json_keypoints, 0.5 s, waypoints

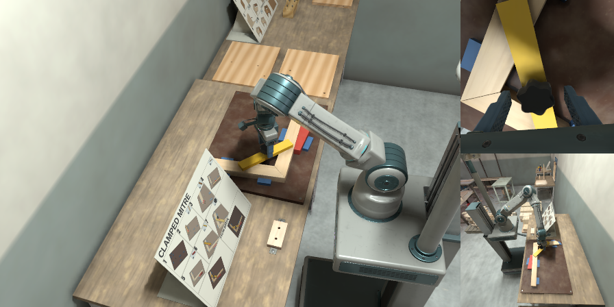R 442 -257 93, -1 -1 -100, 54 -84 0, 68. Base. Camera 274 906 1346, 17 -65 -74, -98 -20 -5
{"arm": {"points": [442.6, -256.1, 213.1, 417.7, -219.8, 93.0, 465.4, -294.2, 93.1]}, "base": [0.0, 0.0, 0.000]}

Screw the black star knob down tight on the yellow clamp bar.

{"arm": {"points": [440.4, -254.2, 213.6, 396.9, -261.7, 93.6, 484.6, -249.8, 93.7]}}
